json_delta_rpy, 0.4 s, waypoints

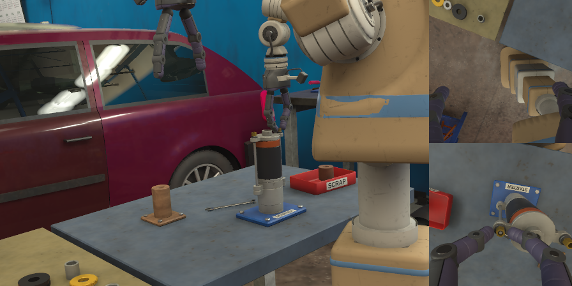R 303 -253 233, 0 0 -100, 27 96 0, 16, tips 0 -16 146, 0 16 147. L 301 240 426, 0 0 -100, 0 -100 0, 126, tips 0 75 146, 0 -74 147. Base. Camera -159 1047 470, 44 -88 -19, -90 -43 -7

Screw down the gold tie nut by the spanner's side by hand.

{"right": {"position": {"x": -0.4, "y": 0.5, "z": -0.8}, "rotation": {"roll": 0.0, "pitch": 0.1, "yaw": 7.0}, "index": {"index_x": 0.0, "index_y": 0.1, "index_z": 0.0}}, "left": {"position": {"x": -0.1, "y": -0.1, "z": 0.1}}, "base": {"forward": 0.0, "left": -0.1, "turn_left": 0.0}}
